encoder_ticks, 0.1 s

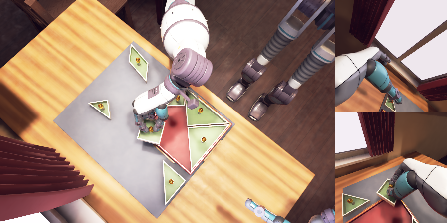R joints 43 38 -28 120 11 -91 94, 716 -241 145, 37 30 -88, 64 -77 1, 3, tips 21 42 153, 24 74 155, 9 56 79. L joints 67 50 -47 114 -138 54 -61, 785 125 314, 37 -83 -42, -82 -50 26, 119, tips 21 14 152, 30 -130 154, 6 -130 154. Torso joints 516. Camera 809 -103 977, -19 -15 -97, -64 77 1
2536,2481,1732,3408,2179,1014,3118,3,21,42,153,24,74,155,9,56,79,2811,2621,1518,3348,474,2665,1353,119,21,14,152,30,-130,154,6,-130,154,516

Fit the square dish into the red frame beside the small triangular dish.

2486,2537,1754,3466,2260,1085,3060,0,22,49,152,25,67,153,9,56,79,2811,2621,1518,3349,473,2666,1353,119,21,13,152,30,-130,154,6,-130,154,516
